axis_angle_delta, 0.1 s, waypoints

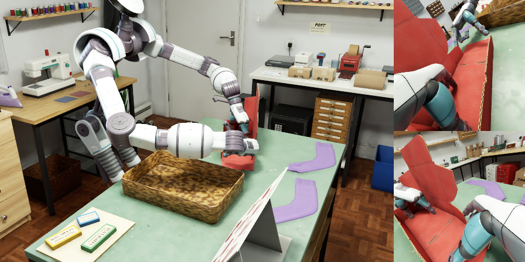R 764 -229 53, -42 56 -72, 82 57 -4, 85, tips 22 -13 152, 22 130 152, 8 54 93. L 701 12 21, 0 -1 -100, -76 64 0, 69, tips 20 3 153, 20 -119 154, 9 -54 93. Base. Camera 1056 -1731 843, -29 87 -41, 95 32 0

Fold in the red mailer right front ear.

right position: -3.8 1.8 -0.6; rotation: 0.08 -0.17 -0.98 14.5; gripper: 8.5; thumb: 0.0 0.0 0.0; index: 0.0 -0.1 0.1; middle: 0.0 0.0 0.0
left position: -0.2 0.1 -2.2; rotation: -0.83 -0.53 0.18 0.2; gripper: 6.8; thumb: 0.2 -0.2 0.1; index: 0.2 0.0 0.0; middle: 0.0 -0.1 0.0
base: 0.0 0.0 0.0
